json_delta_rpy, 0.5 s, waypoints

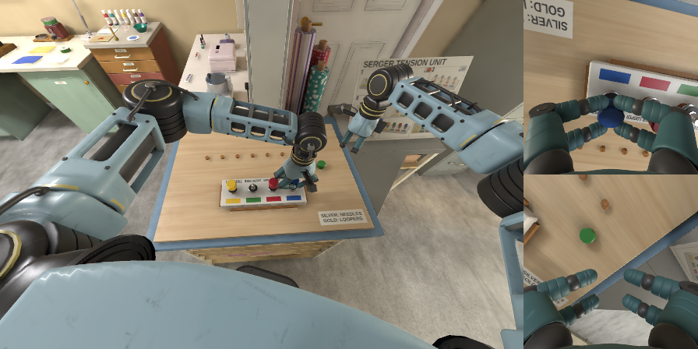R 591 -162 118, 0 0 -100, 94 -35 0, 28, tips 19 -22 109, 19 22 109, -19 22 109, -19 -22 109. L 423 -7 74, 0 1 -100, -48 88 0, 4, tips 19 10 108, 19 -10 108, -19 -11 108, -19 11 108. Base. Head 15 57. Camera 123 18 562, 53 15 -84, 26 -96 0

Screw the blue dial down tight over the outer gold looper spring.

{"right": {"position": {"x": -0.2, "y": 0.4, "z": 0.2}, "grip": 0.26, "thumb": {"thumb_x": 0.0, "thumb_y": -0.7, "thumb_z": -0.5}, "index": {"index_x": 0.0, "index_y": 0.3, "index_z": 0.0}, "middle": {"middle_x": 0.0, "middle_y": -0.3, "middle_z": -0.1}, "ring": {"ring_x": 0.0, "ring_y": -0.7, "ring_z": 0.2}}, "left": {"position": {"x": -0.2, "y": 0.2, "z": -0.5}, "rotation": {"roll": 0.0, "pitch": 0.0, "yaw": -1.7}, "grip": 0.20, "thumb": {"thumb_x": 0.0, "thumb_y": 8.2, "thumb_z": 0.7}, "index": {"index_x": 0.0, "index_y": -8.6, "index_z": 0.7}, "middle": {"middle_x": 0.0, "middle_y": -8.0, "middle_z": 0.7}, "ring": {"ring_x": 0.0, "ring_y": 8.0, "ring_z": 0.6}}, "base": {"forward": 0.3, "left": 0.1, "turn_left": -0.1}}
